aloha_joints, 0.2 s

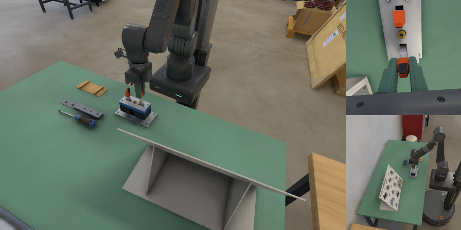R joints -8 21 115 0 44 -85, 388 -20 139, 0 1 -100, -100 -5 0, 15. Torso joints 506. Base. Camera 852 330 612, -64 -28 -71, -46 88 7
[-0.135, 0.362, 2.007, 0.007, 0.768, -1.488, 0.14, 0.506, 0.000, 0.000, 0.000]

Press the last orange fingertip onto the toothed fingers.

[-0.135, 0.364, 2.010, 0.007, 0.764, -1.488, 0.00, 0.506, 0.000, 0.000, 0.000]
